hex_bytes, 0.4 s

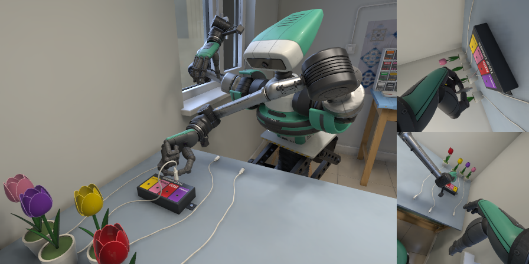R 39 123 853, 0 100 0, -65 0 -76, 96, tips 15 -12 123, 21 106 124, 4 106 125, -13 107 122, -28 104 102. L -80 314 458, 2 46 -89, 100 -1 1, 1, tips 18 -35 105, 19 -57 107, 6 -45 62, -10 -43 56, -22 -42 51. Base. Camera 420, -2 38 92, 100 6 0

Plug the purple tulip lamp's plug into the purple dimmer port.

80080080080080080000080080080080080080080080080080080080080080080082780580E800800800FFF80E80080B800800800800800800800800800800800800800800800
